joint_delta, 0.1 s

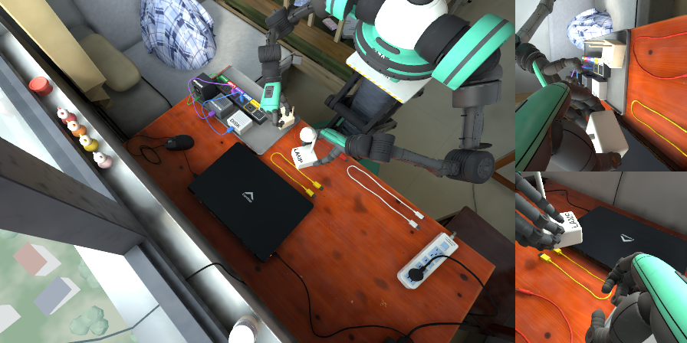R joints 34 46 -26 122 68 -69 33, 460 -83 124, -20 47 -86, 92 38 0, 13, tips 17 27 106, 17 67 108, 6 43 74, -10 40 66, -22 39 59. L joints 42 44 -29 117 -95 69 94, 494 77 143, 60 -29 -74, 45 89 1, 55, tips 16 -14 124, 21 -84 125, 4 -84 126, -13 -79 122, -27 -78 109. Torso joints 208. Base. Camera 863 269 878, -25 -33 -91, -75 66 -3

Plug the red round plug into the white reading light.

R497502502501502502498499t500500500i500500500m500500500r500500500l500500500 L501499499502498500503486t503444475i500535491m501521495r501509499l500500500 B488541513
